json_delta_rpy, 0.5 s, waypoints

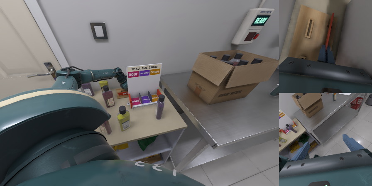R 225 -468 410, 74 34 -59, 40 -92 -3, 110. L 504 507 29, 37 -35 -86, -54 -84 11, 4. Base. Head 42 39. Camera 92 58 512, 57 52 -63, 67 -74 0

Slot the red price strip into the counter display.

{"left": {"position": {"x": 1.2, "y": 2.7, "z": 28.8}, "rotation": {"roll": 0.3, "pitch": 0.0, "yaw": -0.4}, "grip": 0.00}, "base": {"forward": 0.1, "left": -0.2, "turn_left": 0.0}}
